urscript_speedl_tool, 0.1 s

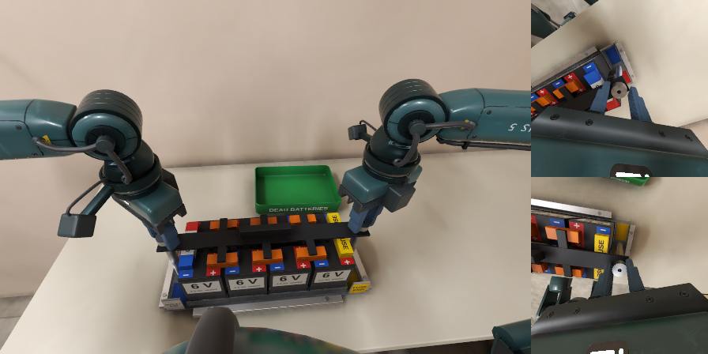R 171 340 260, 0 100 -1, 90 1 45, 23. L -171 340 231, -1 100 0, -82 0 57, 33. Base. Head -10 42. Camera 486, 0 67 74, 100 0 0

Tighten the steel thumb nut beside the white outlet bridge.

speedl(in_tool([-0.007, 0.002, 0.001, 0.02, 0.01, 2.03]), a=5) # right
rq_move(254) # right
speedl(in_tool([0.000, 0.000, 0.000, -0.01, 0.00, -2.11]), a=5) # left
rq_move(178) # left
set_base([0.000, 0.000, 0.00])
set_head([0.00, 0.00])
